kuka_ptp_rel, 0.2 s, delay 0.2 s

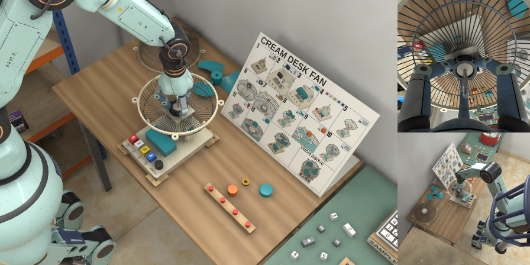R joints 18 26 109 4 37 28, 432 -147 152, 1 -1 -100, 66 -75 1, 42, tips 0 -27 146, 27 15 147, -25 15 146. Torso joints 278. Base. Camera -75 -794 1168, 39 43 -81, 74 -67 0

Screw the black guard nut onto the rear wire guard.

PTP_REL {A1 -0.01, A2 0.10, A3 -0.17, A4 0.21, A5 0.04, A6 24.93}
GRIP(26.7)
SET_index({index_x -0.6, index_y -0.4, index_z -1.0})
